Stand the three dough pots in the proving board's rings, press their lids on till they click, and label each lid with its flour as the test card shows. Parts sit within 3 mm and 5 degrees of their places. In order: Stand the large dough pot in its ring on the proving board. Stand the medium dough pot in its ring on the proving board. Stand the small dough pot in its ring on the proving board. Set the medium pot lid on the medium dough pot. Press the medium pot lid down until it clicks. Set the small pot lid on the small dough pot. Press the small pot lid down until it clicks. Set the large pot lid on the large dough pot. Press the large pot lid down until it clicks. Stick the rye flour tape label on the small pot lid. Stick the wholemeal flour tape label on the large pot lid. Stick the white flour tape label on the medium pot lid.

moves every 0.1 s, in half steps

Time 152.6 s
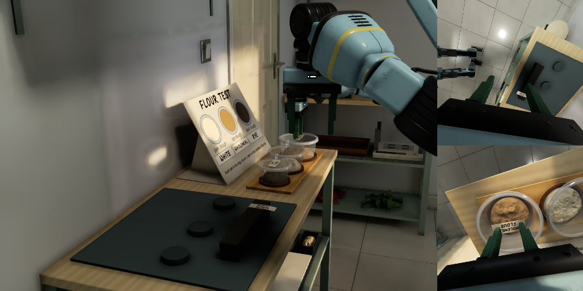C516 R567616676500600500459500409037e639575653 L544564486500600500402500521066e580543427

R496446483503496505500e504474499
R493452468505488507503e511486505
R488468444508482510500e521494509
R482484422509476514500e526502512
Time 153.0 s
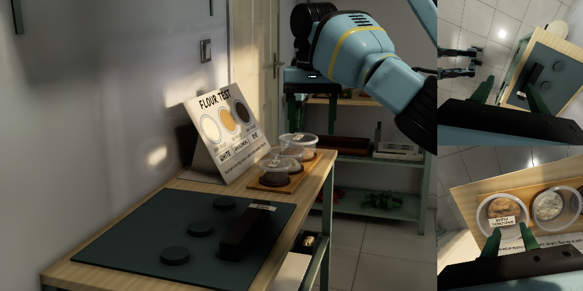C516 R566607670495600503466501406040e642571653 L544564486500600500402500521066e581543427

R480496406513470517500e524506511
R479504399513466517504e519506508
R478506393512466519500e511502505
R478506395512466519500
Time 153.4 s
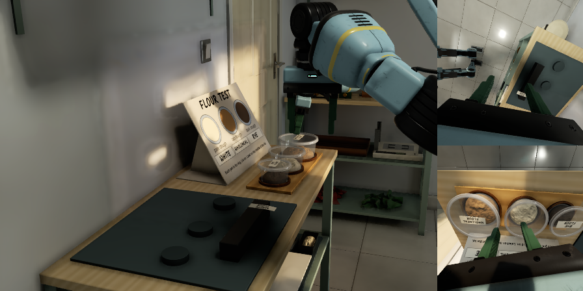C516 R562607648480598510488508401044e646572655 L544564486500600500402500521066e581543427

R478504393514466519500
R476504393516466520500
R476504394519466516500
R478504395523468515500e463496484
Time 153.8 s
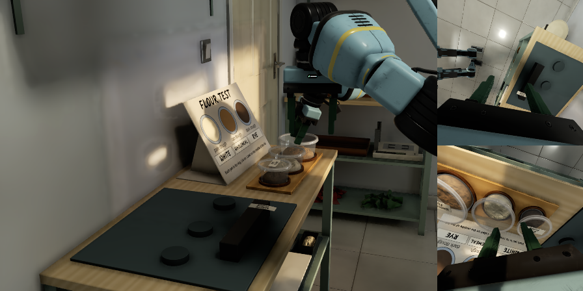C516 R557607626464592516511521403044e642573654 L544564486500600500402500521066e580543427

R477504397523468515500e456492478
R477504397525468516500e449492472
R480504395525470516500e442492465
R480504395527470516500e439490460
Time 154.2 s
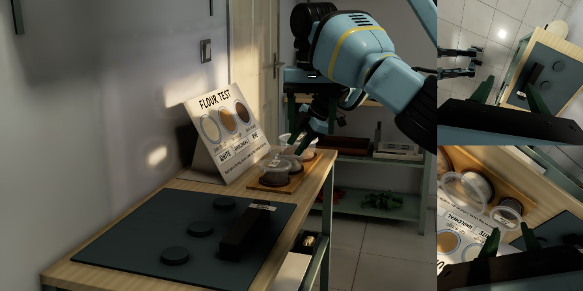C516 R553608603449583523529541414044e631571648 L544564486500600500402500521066e580543427

R478502395527470516500e433492451
R478502395528470514500e432490444
R480504395530472513500e429486431
R479502397530476513500e430488425
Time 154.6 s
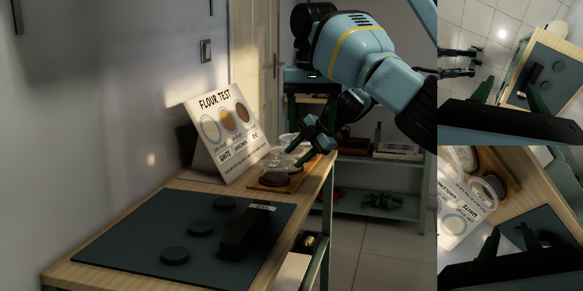C516 R548609581435571527540562432044e617569635 L544564486500600500402500521066e580543427

R480502395532478513500e429488411
R480500393534478512500e433486402
R480502393534478512500e441486395
R480502393532480511500e450488393
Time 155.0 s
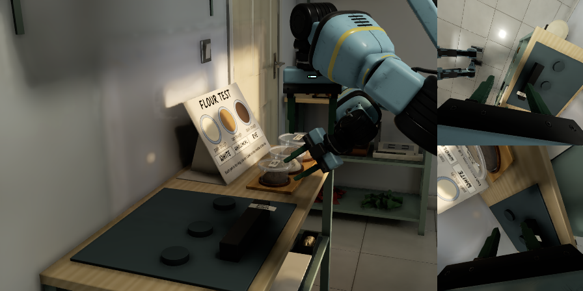C516 R544609558425558532543580457044e603566614 L544564486500600500402500521066e580543427

R481504400532480511500e459492395
R481508410528482510500e470498403
R482520433523486509500e479506426
R482528453515490505500
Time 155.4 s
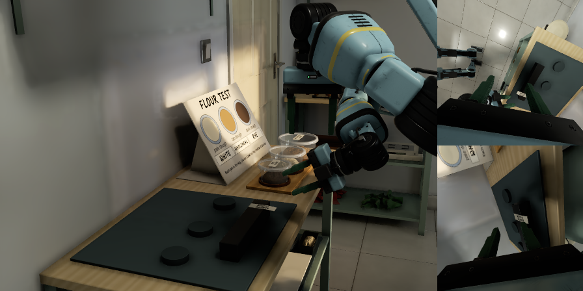C516 R540611539417545533540589480044e596566594 L544564486500600500402500521066e580543427

R484534478507494504500
R487538495
R491526502500500500500
R495516503
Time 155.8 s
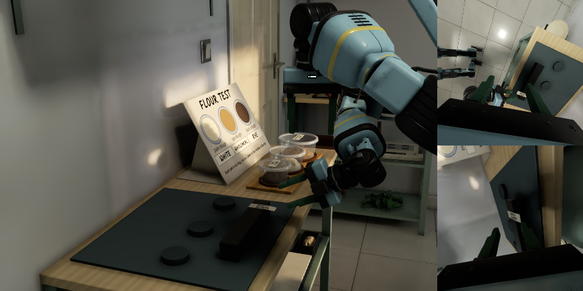C516 R537618536415542533539591485044e594570590 L544564486500600500402500521066e580543427

R498508502
hold
hold
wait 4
R498502502
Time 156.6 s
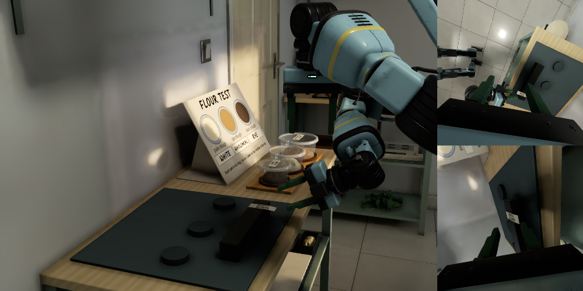C516 R536619537416542533539591485044e594570590 L544564486500600500402500521066e581543427

R495506503
R489512506
R482514506
R477518509
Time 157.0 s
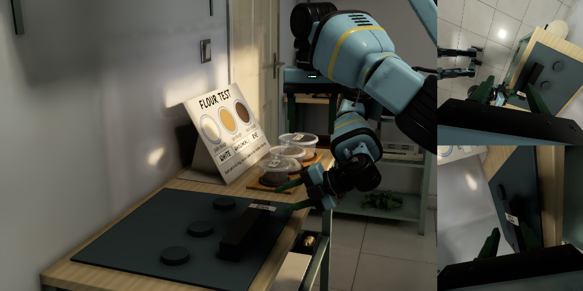C516 R534621537416542533539591484044e594572590 L544564486500600500402500521066e580543427

R475520513
R475516513
R477512509e499500496
R483508504e499500496
